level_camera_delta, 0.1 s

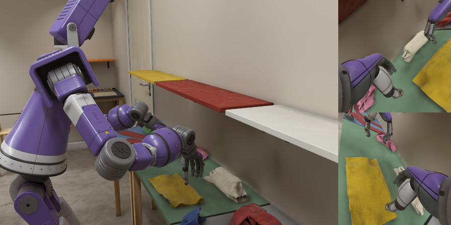R 72 522 1190, 0 100 0, 44 -1 90, 62, tips 15 8 124, 21 85 125, 3 85 125, -12 85 122. L -11 487 1416, 12 99 4, -99 12 -8, 55, tips 15 -12 124, 21 -81 125, 4 -82 125, -13 -82 121. Base. Camera 605, 0 22 98, 100 2 0

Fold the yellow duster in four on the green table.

R492500510500481501499t500501500i500500500m500500500r500500500 L487487520501503496501t500500500i500500500m500500500r500500500 B500500500
